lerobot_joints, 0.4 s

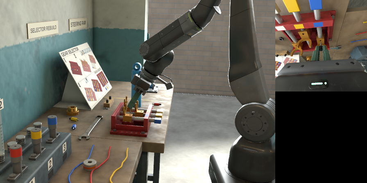R joints 28 23 103 21 30 -39, 465 -238 108, 47 -5 -88, 9 100 0, 11. Torso joints 398. Base. Camera 389 910 477, 4 -96 -27, -100 -5 3
{"j1.pos": 28.0, "j2.pos": 22.8, "j3.pos": 102.7, "j4.pos": 21.2, "j5.pos": 29.8, "j6.pos": -38.8, "grip.pos": 10, "t1.pos": 398.3, "forward.pos": 0.0, "left.pos": 0.0, "turn_left.pos": 0.0}

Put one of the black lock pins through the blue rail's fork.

{"j1.pos": 27.9, "j2.pos": 23.3, "j3.pos": 102.7, "j4.pos": 21.5, "j5.pos": 29.3, "j6.pos": -39.0, "grip.pos": 0, "t1.pos": 398.3, "forward.pos": 0.0, "left.pos": -0.1, "turn_left.pos": 0.0}
